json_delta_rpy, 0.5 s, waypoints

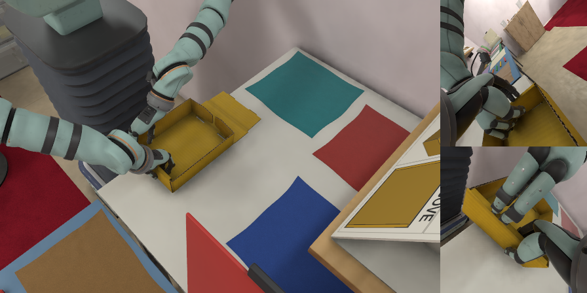R 475 -127 20, -1 -13 -99, 4 99 -14, 4, tips 14 33 102, 19 49 104, 3 50 103. L 411 -109 72, 1 -14 -99, -10 99 -14, 20, tips 13 -23 104, 18 -55 105, 3 -55 105. Base. Camera 915 -334 780, -42 41 -81, 71 71 -1

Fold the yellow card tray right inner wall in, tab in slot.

{"right": {"position": {"x": -0.4, "y": -0.4, "z": -1.6}, "rotation": {"roll": -0.1, "pitch": 0.0, "yaw": 0.0}, "grip": 0.00, "thumb": {"thumb_x": 0.1, "thumb_y": 13.6, "thumb_z": -5.6}, "index": {"index_x": -2.2, "index_y": -8.3, "index_z": -3.5}, "middle": {"middle_x": 1.1, "middle_y": -7.2, "middle_z": -3.5}}, "left": {"position": {"x": -0.2, "y": 0.6, "z": -8.7}, "rotation": {"roll": 0.2, "pitch": 0.1, "yaw": 0.0}, "thumb": {"thumb_x": 0.0, "thumb_y": -0.1, "thumb_z": 0.0}, "index": {"index_x": 0.0, "index_y": 0.6, "index_z": 0.0}, "middle": {"middle_x": 0.6, "middle_y": -0.6, "middle_z": 0.6}}}
